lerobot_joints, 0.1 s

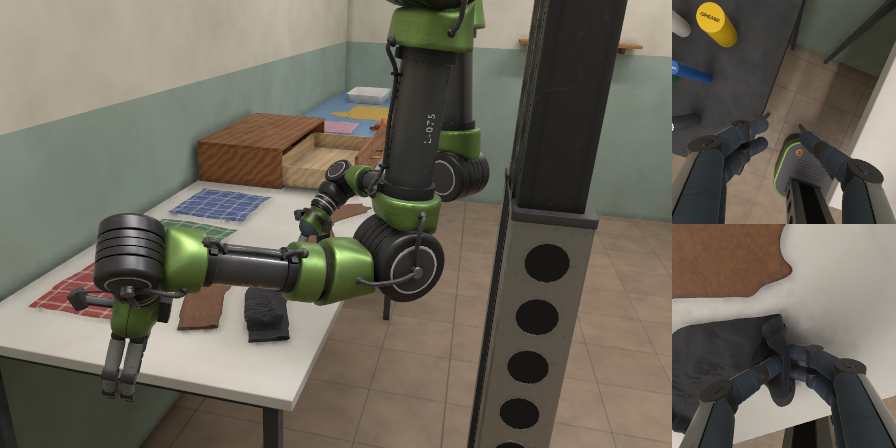R joints 35 -15 96 52 -86 81, 361 -279 23, 11 17 -98, -53 -82 -20, 2, tips 0 -8 141, 12 11 144, -12 10 144. L joints 36 -3 108 43 -105 77, 434 373 150, 20 6 -98, 26 -97 0, 34, tips 0 26 145, 12 -25 147, -12 -25 147. Torso joints 751. Base. Camera 21 938 642, 20 -91 -37, -97 -23 3
{"right_j1.pos": 35.5, "right_j2.pos": -15.5, "right_j3.pos": 95.9, "right_j4.pos": 51.9, "right_j5.pos": -86.3, "right_j6.pos": 80.6, "right_grip.pos": 1, "right_thumb_x.pos": 0.0, "right_thumb_y.pos": -8.3, "right_thumb_z.pos": 140.9, "right_index_x.pos": 11.5, "right_index_y.pos": 11.1, "right_index_z.pos": 143.9, "right_middle_x.pos": -11.5, "right_middle_y.pos": 10.1, "right_middle_z.pos": 143.8, "left_j1.pos": 35.8, "left_j2.pos": -3.4, "left_j3.pos": 108.4, "left_j4.pos": 43.0, "left_j5.pos": -105.5, "left_j6.pos": 76.6, "left_grip.pos": 27, "left_thumb_x.pos": 0.0, "left_thumb_y.pos": 26.0, "left_thumb_z.pos": 145.4, "left_index_x.pos": 11.5, "left_index_y.pos": -25.1, "left_index_z.pos": 146.7, "left_middle_x.pos": -11.5, "left_middle_y.pos": -24.6, "left_middle_z.pos": 146.6, "t1.pos": 751.4, "forward.pos": 0.0, "left.pos": 0.0, "turn_left.pos": 0.0}

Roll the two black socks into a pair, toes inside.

{"right_j1.pos": 28.6, "right_j2.pos": -16.1, "right_j3.pos": 99.1, "right_j4.pos": 44.2, "right_j5.pos": -82.1, "right_j6.pos": 88.1, "right_grip.pos": 0, "right_thumb_x.pos": 0.0, "right_thumb_y.pos": 12.2, "right_thumb_z.pos": 129.2, "right_index_x.pos": 11.5, "right_index_y.pos": -6.7, "right_index_z.pos": 135.6, "right_middle_x.pos": -11.5, "right_middle_y.pos": -7.2, "right_middle_z.pos": 135.9, "left_j1.pos": 35.7, "left_j2.pos": -3.4, "left_j3.pos": 108.4, "left_j4.pos": 43.0, "left_j5.pos": -105.5, "left_j6.pos": 76.6, "left_grip.pos": 27, "left_thumb_x.pos": 0.0, "left_thumb_y.pos": 25.9, "left_thumb_z.pos": 145.5, "left_index_x.pos": 11.5, "left_index_y.pos": -24.9, "left_index_z.pos": 146.8, "left_middle_x.pos": -11.5, "left_middle_y.pos": -24.9, "left_middle_z.pos": 146.7, "t1.pos": 751.4, "forward.pos": 0.0, "left.pos": -0.1, "turn_left.pos": 0.0}
